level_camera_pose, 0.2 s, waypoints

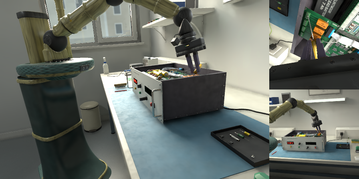R 249 123 666, 20 97 -15, -76 25 60, 14. Camera 307, -2 27 96, 100 8 0
R562531416520597485424525560014

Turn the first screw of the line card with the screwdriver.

R558531418523597491411525538000
